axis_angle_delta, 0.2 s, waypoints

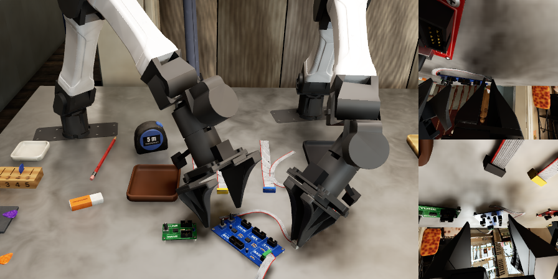R 444 -11 29, 53 35 -77, -55 83 0, 75. L 518 111 16, 28 -66 -70, 92 39 0, 12. Camera 1047 -132 550, -85 14 -52, 16 99 0

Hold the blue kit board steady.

right position: 0.0 0.0 0.0; gripper: 7.5
left position: 0.0 0.0 0.0; rotation: 0.90 0.43 0.02 5.4; gripper: 0.1
